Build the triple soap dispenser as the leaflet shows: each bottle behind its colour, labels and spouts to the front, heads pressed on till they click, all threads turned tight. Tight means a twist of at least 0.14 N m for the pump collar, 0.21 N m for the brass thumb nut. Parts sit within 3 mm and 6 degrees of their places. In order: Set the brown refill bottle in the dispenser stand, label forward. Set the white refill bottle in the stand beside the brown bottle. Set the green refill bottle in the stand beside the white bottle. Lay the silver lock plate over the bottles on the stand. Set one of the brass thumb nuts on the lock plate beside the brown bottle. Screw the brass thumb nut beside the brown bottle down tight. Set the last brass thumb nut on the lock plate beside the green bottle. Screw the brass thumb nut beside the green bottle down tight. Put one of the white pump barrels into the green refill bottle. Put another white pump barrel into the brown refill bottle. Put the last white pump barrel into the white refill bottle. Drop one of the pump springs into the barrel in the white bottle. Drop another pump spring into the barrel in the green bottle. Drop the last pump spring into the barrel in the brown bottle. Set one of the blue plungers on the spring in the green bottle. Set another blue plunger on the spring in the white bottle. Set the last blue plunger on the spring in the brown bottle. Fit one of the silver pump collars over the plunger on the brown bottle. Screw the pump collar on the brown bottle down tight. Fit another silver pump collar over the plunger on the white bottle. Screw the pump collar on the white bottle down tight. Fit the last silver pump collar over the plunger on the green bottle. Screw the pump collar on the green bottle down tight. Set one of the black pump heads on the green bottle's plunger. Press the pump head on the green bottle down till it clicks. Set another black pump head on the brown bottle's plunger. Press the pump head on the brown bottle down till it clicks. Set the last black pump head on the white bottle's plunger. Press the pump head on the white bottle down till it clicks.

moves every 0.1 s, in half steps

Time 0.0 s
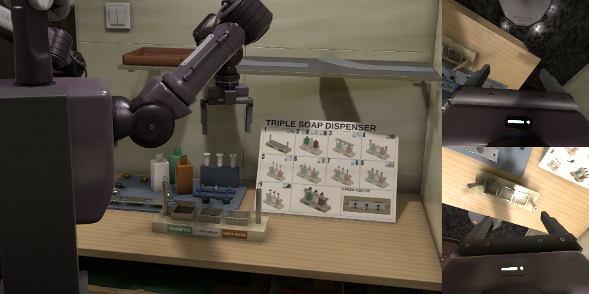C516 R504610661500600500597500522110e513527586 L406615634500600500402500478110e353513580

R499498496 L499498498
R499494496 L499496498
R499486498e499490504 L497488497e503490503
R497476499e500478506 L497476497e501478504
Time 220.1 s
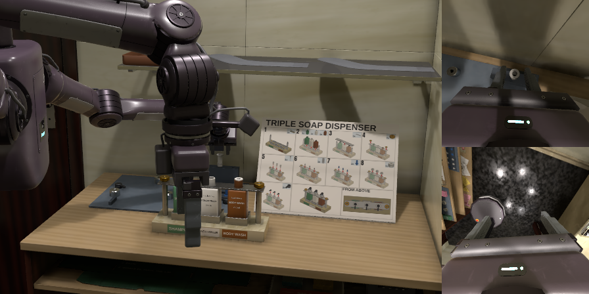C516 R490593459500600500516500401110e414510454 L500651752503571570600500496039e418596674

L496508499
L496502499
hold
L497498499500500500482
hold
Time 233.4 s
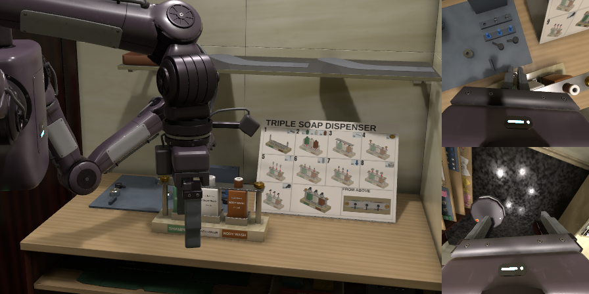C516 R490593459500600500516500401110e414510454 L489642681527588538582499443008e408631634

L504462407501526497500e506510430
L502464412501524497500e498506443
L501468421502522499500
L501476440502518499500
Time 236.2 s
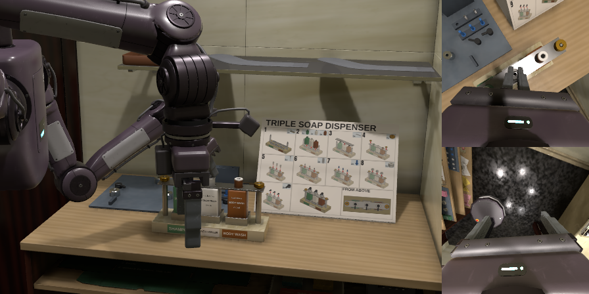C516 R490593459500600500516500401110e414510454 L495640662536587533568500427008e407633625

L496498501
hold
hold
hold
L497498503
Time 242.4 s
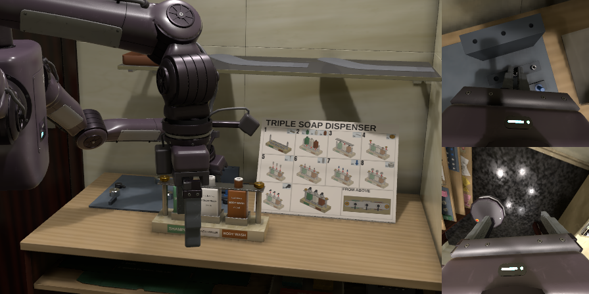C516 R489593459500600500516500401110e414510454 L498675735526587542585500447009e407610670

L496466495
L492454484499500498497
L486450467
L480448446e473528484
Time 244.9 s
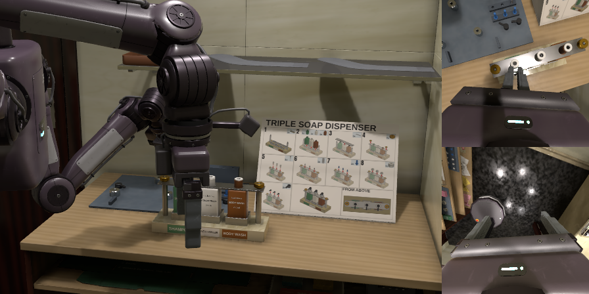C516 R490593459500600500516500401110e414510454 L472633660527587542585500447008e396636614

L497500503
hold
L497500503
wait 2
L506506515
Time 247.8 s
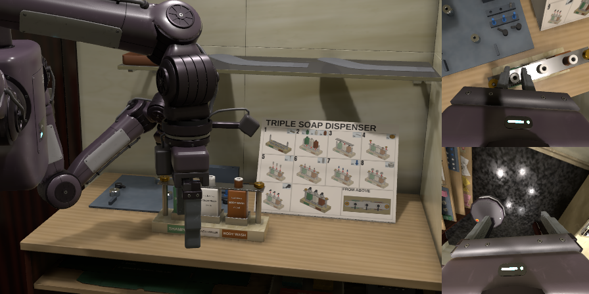C516 R490593459500600500516500401110e414510454 L478637670527587541583500445024e399636621

L532522571500508500500
L538534582499508498500
L540540585499508498500
L539542584500510500500
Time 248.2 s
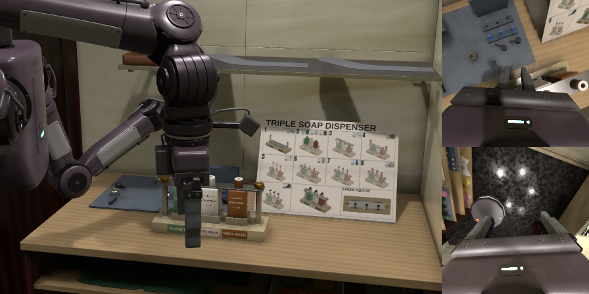C516 R490593459500600500516500401110e414510454 L486644687529587539580500440024e402633636

L538544582500510500500
L538544582501510497500
L538544582501510497500
L539544584499510498500
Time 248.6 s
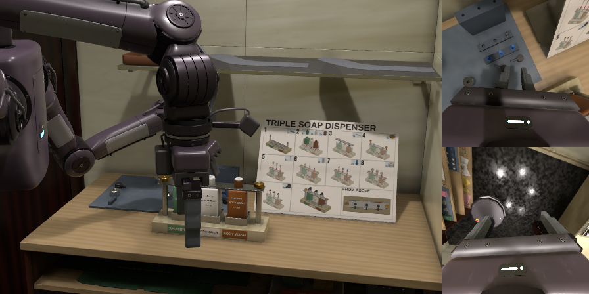C516 R489593459500600500516500401110e414510454 L496654706532587537575500434024e400624657

L539544584499510498500
L539544584501510497500
L537542578501510497500
L532538571502508499500
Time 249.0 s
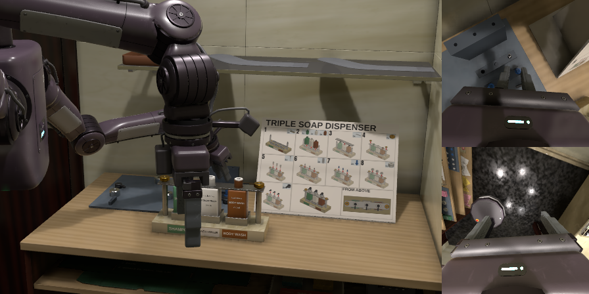C516 R490593459500600500516500401110e414510454 L505665724535587533570499429024e407612668

L525528557502506499500
L516520539501504497500
L507510519
L499500503502502499500
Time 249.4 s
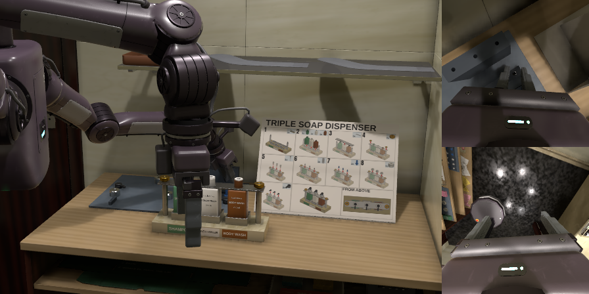C516 R490593459500600500516500401110e414510454 L509670734537587533568499427024e415605670

L497498497
hold
hold
hold
hold
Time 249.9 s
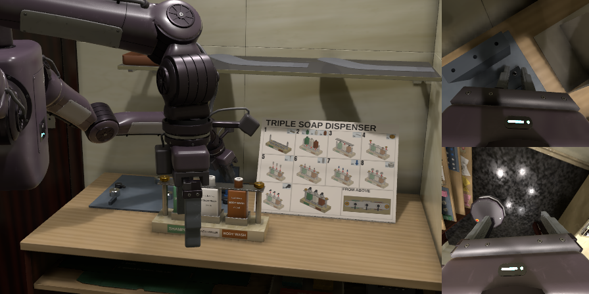C516 R490593459500600500516500401110e414510454 L509670733537587533568500426024e415605670

L497496497
L498496494
hold
hold
hold
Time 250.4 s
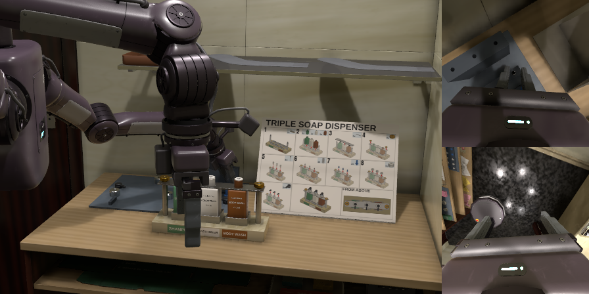C516 R489593459500600500516500401110e414510454 L509670733537587533567500426024e415606670

L498510501
L496520501
L496522499
L496518499
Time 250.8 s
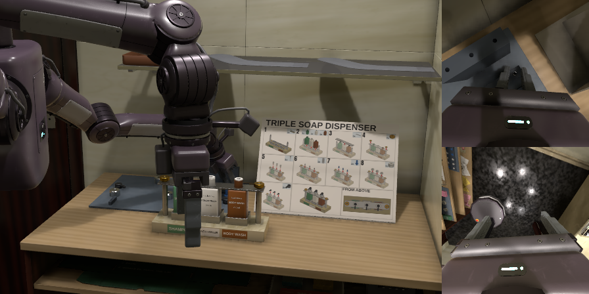C516 R489593459500600500516500401110e414510454 L509673733537587533568500426024e416605669

L497510499
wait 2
L497498499500500500484
L497498499
hold
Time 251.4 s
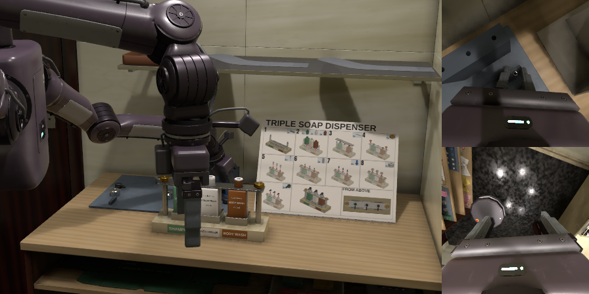C516 R489593459500600500516500401110e414510454 L509675733537587533568500426024e416605669

hold
hold
hold
hold
hold
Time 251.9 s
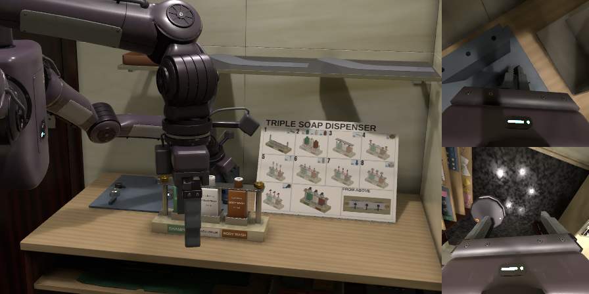C516 R489593459500600500516500401110e414510454 L509675733537587533567500426008e416605669

L497480499e501504496
L498462494500498500500
L497452480500496500500
L497448463500494500500
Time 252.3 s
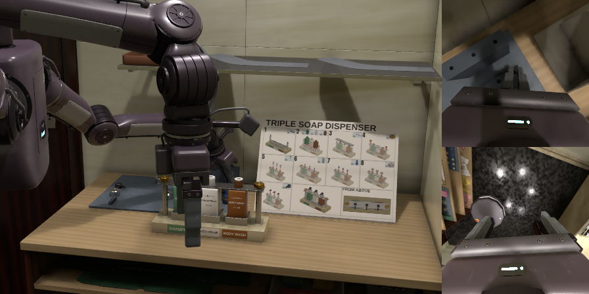C516 R490593459500600500516500401110e414510454 L509668732536587534569500427008e414607669

L499446439498488501500
L500448419498484501500
L501452410498484501500
L502456406499484503500
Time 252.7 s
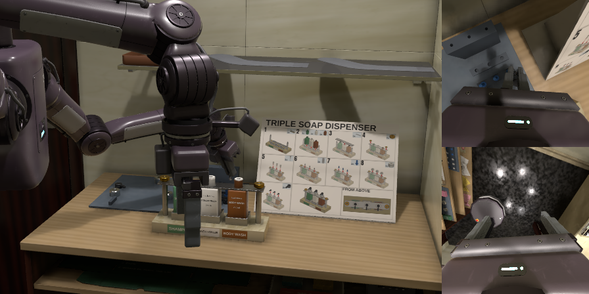C516 R489593459500600500516500401110e414510454 L509657715532587536576499435008e410614664

L502458406499482503500
L502460406498482501500
L502460406500482500500
L502460406500482500500
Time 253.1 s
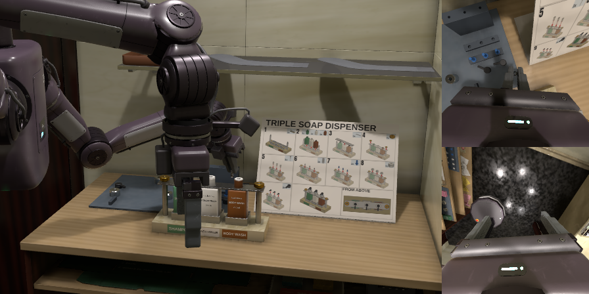C516 R490593459500600500516500401110e414510454 L510648695527588540584500446008e413620655

L502460406500482500500
L502460406500482500500
L500460406501482502500
L500462408500484500500e524500472
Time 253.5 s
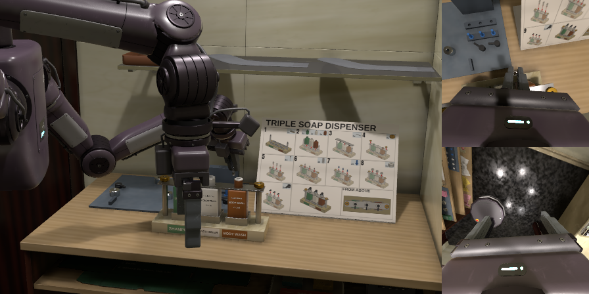C516 R490593459500600500516500401110e414510454 L511640676521587544590500456008e418622645

L501468410500484500500
L499474417500484500500
L500480436502488499500
L501490455500492500500
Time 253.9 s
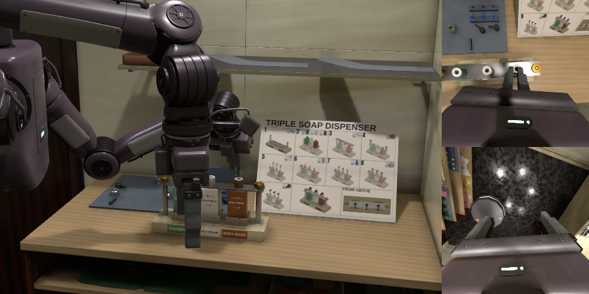C516 R490593459500600500516500401110e414510454 L511633655516587547595500468008e422622640

L499496479
hold
hold
hold
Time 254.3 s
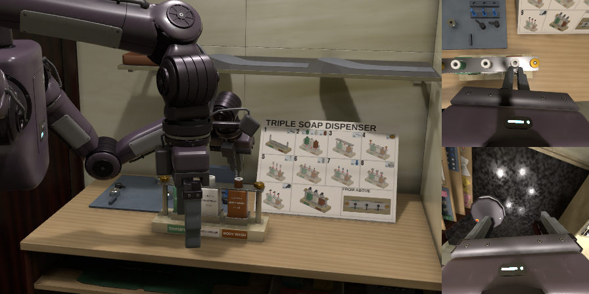C516 R490593459500600500516500401110e414510454 L512633652515587547595500470008e423622639

hold
hold
L499500503
hold
hold
L497498503
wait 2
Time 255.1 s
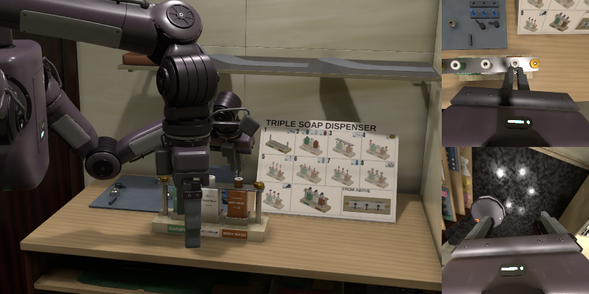C516 R490593459500600500516500401110e414510454 L512633653515587547595500470008e423622639

L502506516
L507512531502500499500
L507514531
L503514525
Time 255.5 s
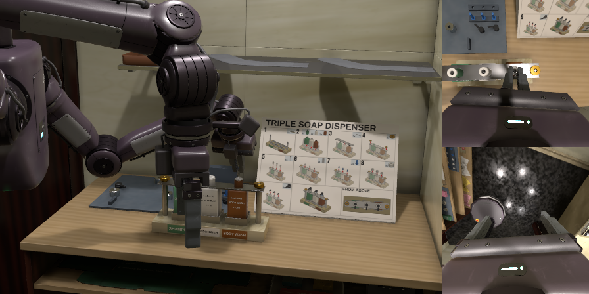C516 R490593459500600500516500401110e414510454 L513636658515587548595500470008e423621642

L501512515
L498514505
L498516501
L498518501
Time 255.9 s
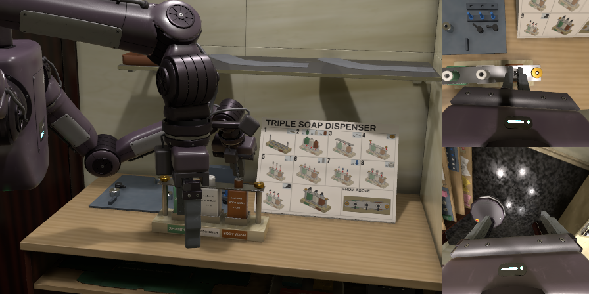C516 R489593459500600500516500401110e414510454 L514639659515587548595500470008e422621643

L497510503
L497502503
hold
hold
L498498501500500500516
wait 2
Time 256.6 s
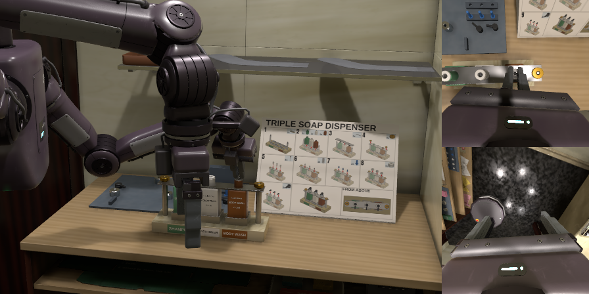C516 R490593459500600500516500401110e414510454 L514640659515587548595500470008e422621643

L496500501
hold
hold
hold
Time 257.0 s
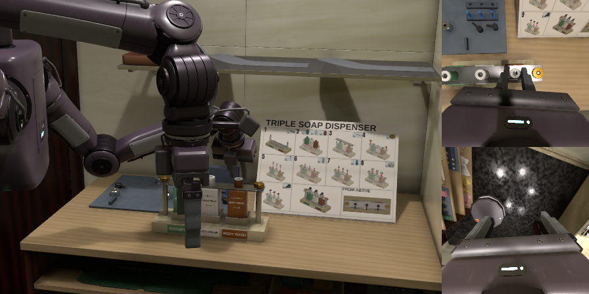C516 R490593459500600500516500401110e414510454 L513640659515587548595500470024e422621643

hold
L495488510500498500500
L493478522498496501500
L486488543497490499500
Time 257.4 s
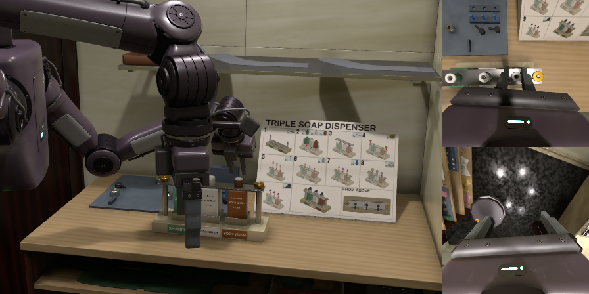C516 R490593459500600500516500401110e414510454 L513637662514587547596500472024e422621643

L478508563498486501500
L473526582498482501500
L471538594497478499500
L471544594500478500500
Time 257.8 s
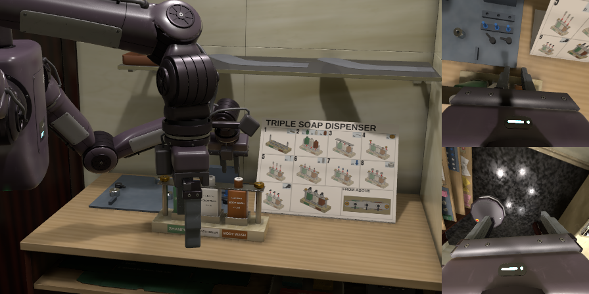C516 R489593459500600500516500401110e414510454 L507644681506588548599500487024e419620649

L470546592500478500500
L471544594500480500500
L471544594500480500500
L472546591502478499500
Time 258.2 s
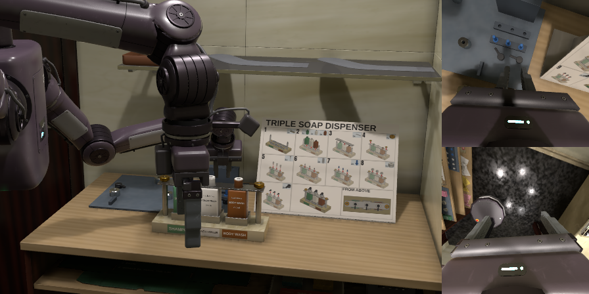C516 R489593459500600500516500401110e414510454 L501655702498588548600500504024e415618656

L472546591502478499500
L470544588502480499500
L474538580501482497500
L478530563502486499500
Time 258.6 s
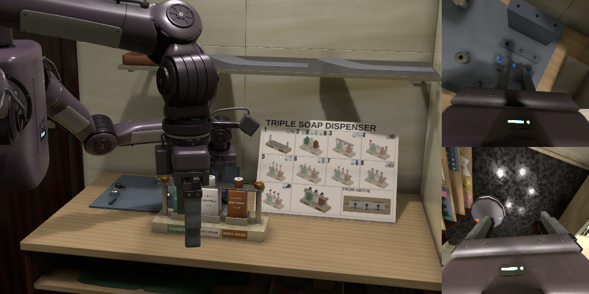C516 R489593459500600500516500401110e414510454 L495665721491587548598500519024e416612663

L484520544502490499500
L492510520
hold
L497496499
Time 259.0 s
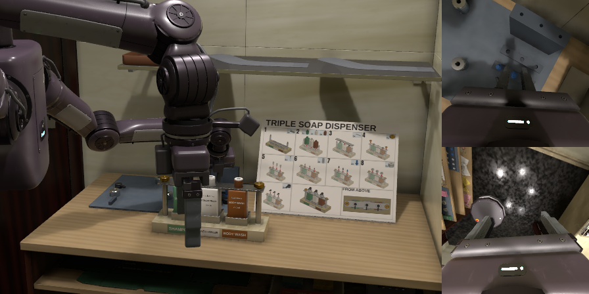C516 R489593459500600500516500401110e414510454 L494667725490587548598500522024e417610664

hold
hold
L497500499
L499500496
hold
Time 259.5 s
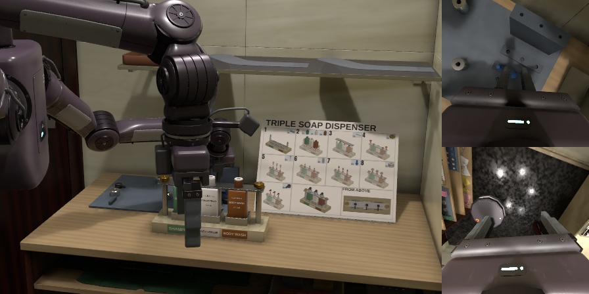C516 R489593459500600500516500401110e414510454 L494667725490587548598500522024e417610664

hold
hold
L496514499
L496530499
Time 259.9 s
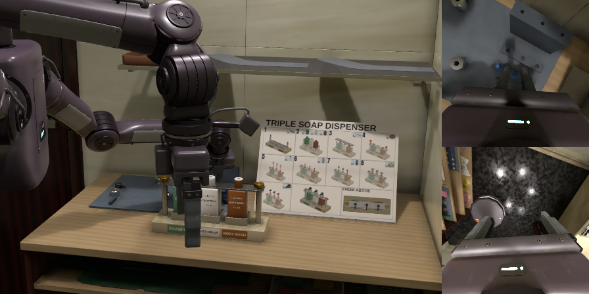C516 R489593459500600500516500401110e414510454 L494669725490587548598500522024e417610664

L496534501
L496528501
L497516499
hold
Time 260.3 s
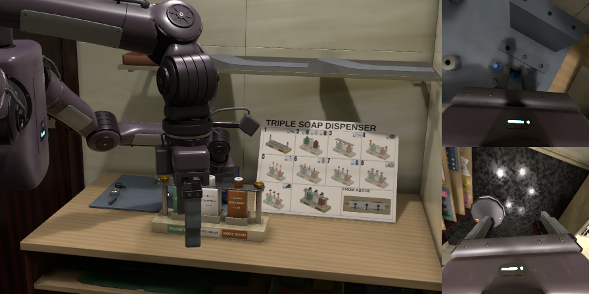C516 R490593459500600500516500401110e414510454 L494675725489587548598500522024e418610664

hold
L497496499500500500484
hold
hold
hold
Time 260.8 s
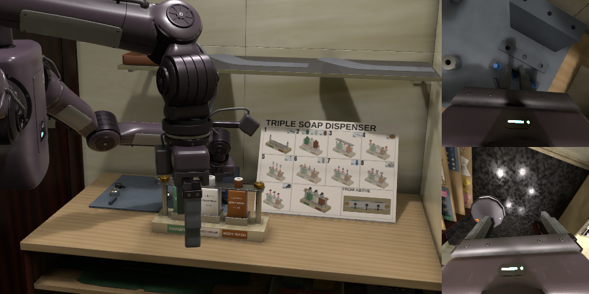C516 R489593459500600500516500401110e414510454 L494674725489587548598500522010e418610664

hold
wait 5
L496498501
hold
hold
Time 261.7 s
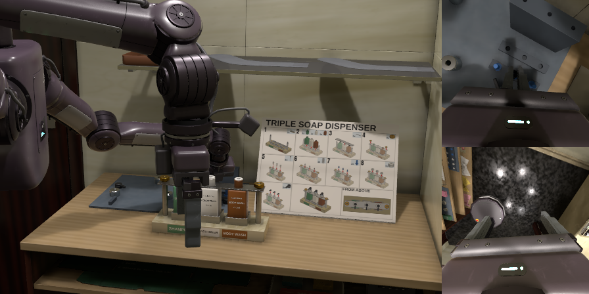C516 R489593459500600500516500401110e414510454 L494674725489587548598500522009e418610664

L497496499
hold
L497496499
L497482499
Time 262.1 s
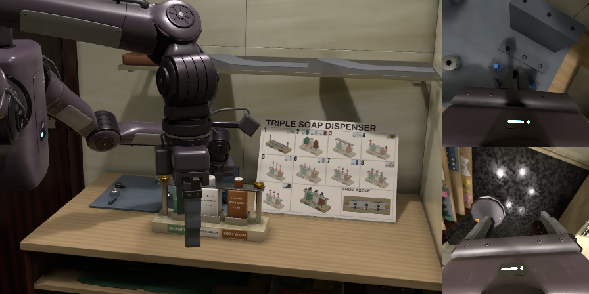C516 R489593459500600500516500401110e414510454 L494674725489587548598500522009e418610664

L497464497
L493454486500504500500
L485450471498510501500
L478446451496518499500
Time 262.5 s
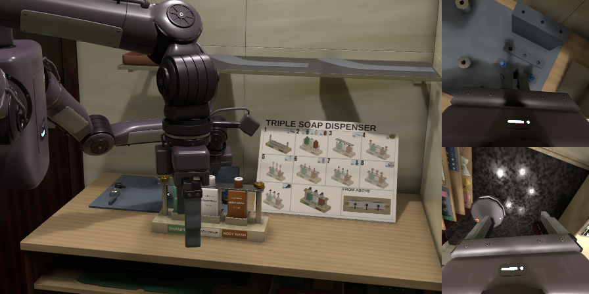C516 R490593459500600500516500401110e414510454 L492663720492587548599500516009e413613664

L473442433496526499500
L467444423496528501500
L466448419498530501500
L467452416498530501500
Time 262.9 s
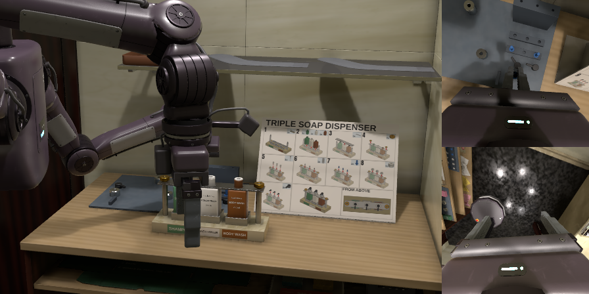C516 R489593459500600500516500401110e414510454 L485651703503588547600499494009e403624655

L467454416498530501500e472542436
L467454416498532501500
L465454417500532500500
L466454414500530500500
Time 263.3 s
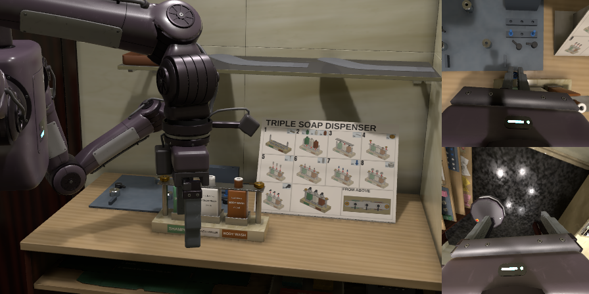C516 R489593459500600500516500401110e414510454 L478641685515588545596499470009e397633639

L468456414503530501500
L472464417503530501500
L476472422502528499500
L481480437501522497500
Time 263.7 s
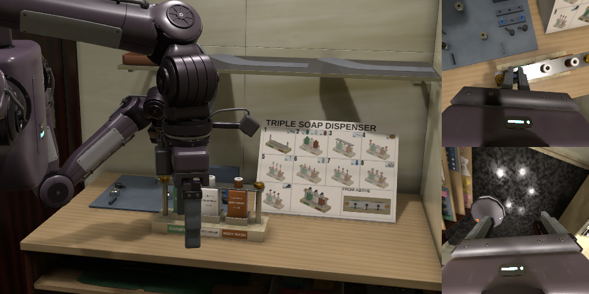C516 R489593459500600500516500401110e414510454 L472633667525587543587500451009e393637625

L487488454500514500500
L494494477500508500500
hold
L500500500498500501500
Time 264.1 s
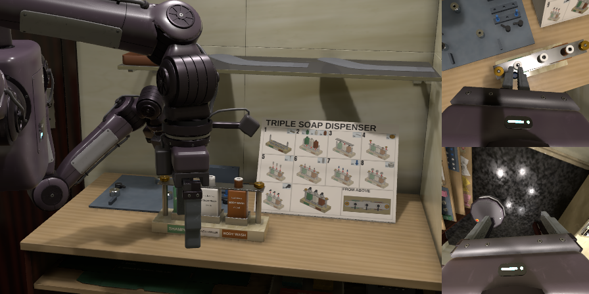C516 R490593459500600500516500401110e414510454 L471632663527587542584500446009e391637621

L498500501
hold
hold
hold
L499500503
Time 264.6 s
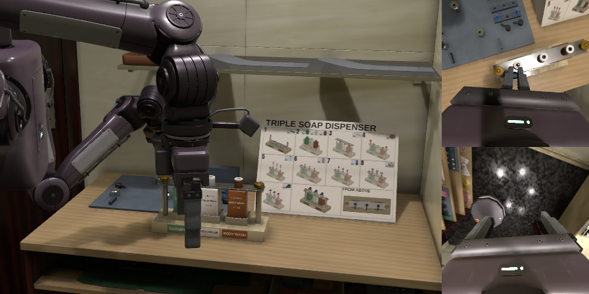C516 R489593459500600500516500401110e414510454 L471632662526587542584500447009e391637620

L499502504
hold
hold
hold
L508504510
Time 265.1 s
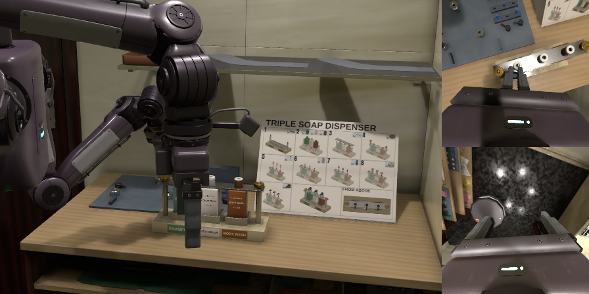C516 R490593459500600500516500401110e414510454 L471632663526587542584500447009e391637621

L518510519
L519514523
L516514522
L511512513
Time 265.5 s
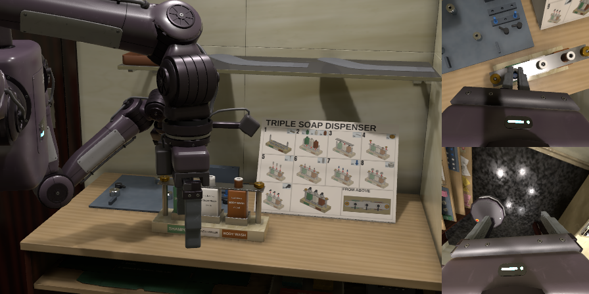C516 R490593459500600500516500401110e414510454 L476635667526587541584500446009e393636625

L502512506
L498514501
L498514501
L498508501
